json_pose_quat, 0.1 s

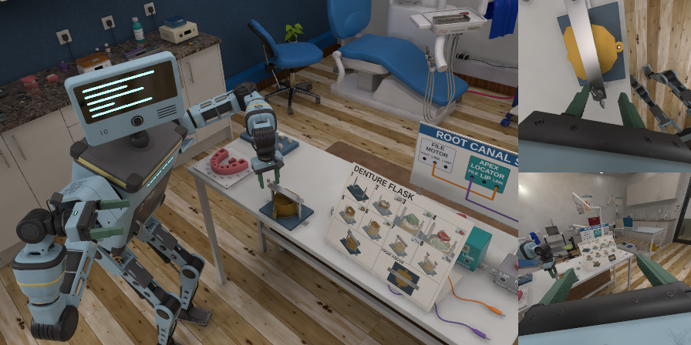R 326 -369 1274, 87 48 -7, 48 -86 13, 110. L 495 198 971, 1 1 -100, -76 -65 -1, 52. Base. Camera 987 -943 1969, -34 72 -61, 93 35 -9
{"right": {"position": [0.326, -0.369, 1.274], "rotation": [0.124, -0.695, -0.229, -0.670], "gripper": 0.110}, "left": {"position": [0.495, 0.198, 0.971], "rotation": [0.007, -0.908, 0.419, -0.001], "gripper": 0.052}, "base": [0.000, 0.000, 0.000]}

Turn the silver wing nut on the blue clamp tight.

{"left": {"position": [0.503, 0.177, 0.971], "rotation": [0.006, -0.928, 0.371, -0.004]}}
